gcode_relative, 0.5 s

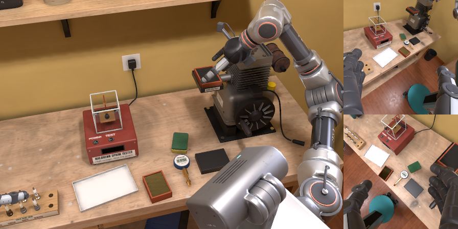R 537 -301 1351, 49 35 -80, 46 -88 -11, 103, tips 0 -62 146, 23 58 147, 0 58 147, -23 58 147. L 454 377 1364, 34 -81 -48, -87 -46 16, 126, tips 0 76 145, 23 -74 147, 0 -74 147, -23 -74 147. Base. Camera -160 318 2012, 62 -41 -68, -56 -83 -1

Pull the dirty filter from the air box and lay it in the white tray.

T1 G91 G1 X74.0 Y-53.0 Z-62.2 A-11.1 B8.6 C-22.7 S100.5
T1 M100 (thumb) 0.0 -0.9 -2.5
T1 M100 (index) 0.0 1.5 -1.8
T1 M100 (middle) 0.0 1.5 -1.8
T1 M100 (ring) 0.0 1.5 -1.8
